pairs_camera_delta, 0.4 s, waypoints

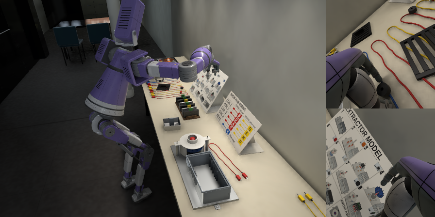R 332 -225 1592, 6 87 49, 71 -39 59, 45, tips 15 6 124, 15 88 125, 7 43 74, -10 40 66. L -32 -272 2227, 6 87 49, -100 6 0, 25, tips 15 -19 124, 15 -75 126, 6 -44 74, -10 -40 66. Base. Camera 883, -6 -87 -49

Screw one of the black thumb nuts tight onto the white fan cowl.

R: position x=+0 y=+0 z=+0 rotation rx=+0.0 ry=+0.4 rz=+0.2 grip=-10 thumb thumb_x=+0 thumb_y=+9 thumb_z=+0 index index_x=+0 index_y=-8 index_z=+0 middle middle_x=+0 middle_y=+0 middle_z=+0 ring ring_x=+0 ring_y=+0 ring_z=-1 | L: position x=+0 y=+2 z=+1 rotation rx=+0.0 ry=-0.4 rz=-0.2 grip=-7 thumb thumb_x=+0 thumb_y=-5 thumb_z=+0 index index_x=+0 index_y=+6 index_z=+0 middle middle_x=+0 middle_y=+0 middle_z=+1 ring ring_x=+0 ring_y=+0 ring_z=+0
